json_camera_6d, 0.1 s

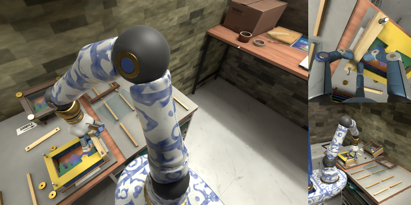R -260 153 631, 7 67 74, -77 51 -38, 22, tips 0 -24 133, 16 9 132, -12 9 132. Base. Camera 664, 0 -64 -77
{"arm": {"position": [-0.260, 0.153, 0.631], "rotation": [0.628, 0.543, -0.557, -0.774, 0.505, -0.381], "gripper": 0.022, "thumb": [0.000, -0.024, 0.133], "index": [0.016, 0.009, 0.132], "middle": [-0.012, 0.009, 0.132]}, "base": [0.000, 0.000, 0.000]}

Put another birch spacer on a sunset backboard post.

{"arm": {"position": [-0.260, 0.153, 0.630], "rotation": [0.629, 0.544, -0.556, -0.774, 0.506, -0.381], "gripper": 0.019, "thumb": [0.000, -0.022, 0.131], "index": [0.016, 0.008, 0.132], "middle": [-0.012, 0.007, 0.131]}, "base": [0.000, 0.000, 0.000]}
